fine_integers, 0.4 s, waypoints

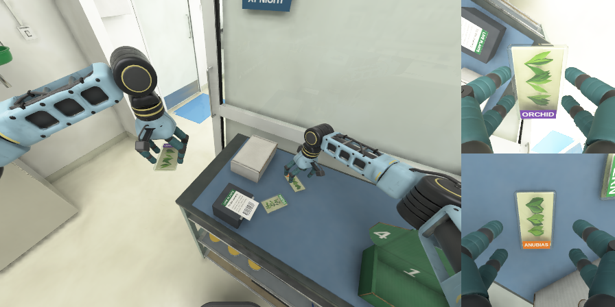R 580 -286 952, 5 1 -100, -29 96 0, 74, tips 19 -45 131, 19 45 131, -19 45 131, -19 -45 131. L 462 171 1194, 6 0 -100, 0 100 0, 55, tips 18 35 131, 19 -36 131, -19 -35 131, -19 35 131. Base. Head 0 45. Camera 136 0 1524, 71 0 -71, 0 -100 0
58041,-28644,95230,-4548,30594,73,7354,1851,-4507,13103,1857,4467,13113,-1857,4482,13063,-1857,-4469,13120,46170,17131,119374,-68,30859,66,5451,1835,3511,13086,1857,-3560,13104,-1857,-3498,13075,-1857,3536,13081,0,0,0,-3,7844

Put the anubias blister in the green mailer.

58423,-29389,90074,-4540,30540,100,7407,1851,-4471,13099,1857,4436,13110,-1857,4440,13060,-1857,-4477,13118,46151,17122,119393,-66,30858,78,4005,1835,3218,13020,1857,-2920,12986,-1857,-2863,12999,-1857,2869,13002,1,-2,0,0,7827
